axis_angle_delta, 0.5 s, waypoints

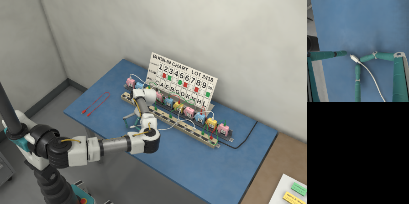R 541 -160 767, -28 25 -93, 69 -62 -38, 36, tips 0 -44 182, 13 7 167, -13 7 167. Base. Camera -272 -955 2300, 52 40 -75, 57 -82 -4

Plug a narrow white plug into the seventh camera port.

position: -0.1 0.0 -0.4; rotation: 0.34 -0.89 -0.31 0.2; gripper: 3.2; thumb: 0.0 1.0 -0.4; index: -0.2 0.0 0.0; middle: 0.2 -0.1 0.0
base: 0.0 0.0 0.0
